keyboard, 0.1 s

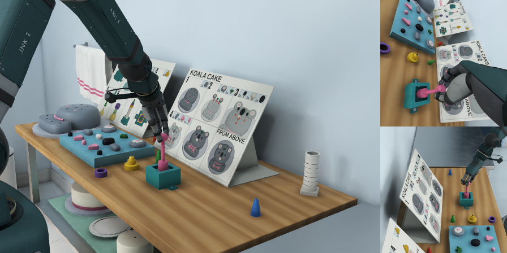R -77 346 1167, 25 97 -2, 12 -1 99, 20, tips 15 29 124, 21 63 125, 4 65 125. Base. Camera 1285, 0 27 96, 100 -1 0

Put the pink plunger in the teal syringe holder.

> f9 s1 x15
